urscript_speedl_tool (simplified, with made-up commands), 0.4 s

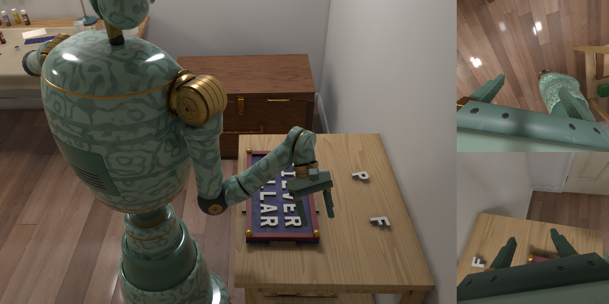R 201 882 736, 20 80 -57, -94 -1 -34, 69. L -458 982 1428, 0 100 0, 85 0 -53, 110. Base. Camera 1055, -3 65 76, 100 5 0

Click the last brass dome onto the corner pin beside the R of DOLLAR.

right: speedl(in_tool([0.029, -0.031, 0.004, 0.00, 0.00, 0.00]), a=5)
right: rq_move(94)
left: speedl(in_tool([0.000, 0.000, 0.000, 0.00, 0.00, 0.00]), a=5)
left: rq_move(0)
set_base([0.000, 0.000, 0.000])
